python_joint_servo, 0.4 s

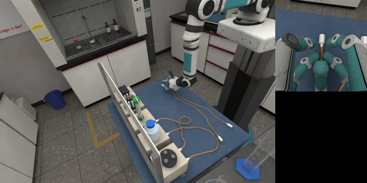R joints -12 75 106 76 -53 146, 515 -106 39, 33 -73 -60, -74 20 -65, 25, tips 0 -28 146, 27 -9 147, 7 10 147, 12 -17 93, -12 -3 146. Torso joints 928. Base. Camera 799 718 775, -4 -75 -66, -96 20 -18
arm.servo_j([-0.202, 1.316, 1.856, 1.321, -0.934, 2.552])
arm.gripper.move(0.025)
arm.move_thumb(0.000, -0.028, 0.146)
arm.move_index(0.027, -0.009, 0.147)
arm.move_middle(0.007, 0.010, 0.147)
arm.move_ring(0.012, -0.017, 0.093)
arm.move_little(-0.012, -0.003, 0.146)
torso.move(0.928)
base.move(0.000, 0.000, 0.000)

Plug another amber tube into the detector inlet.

arm.servo_j([-0.152, 1.342, 1.799, 1.340, -0.924, 2.516])
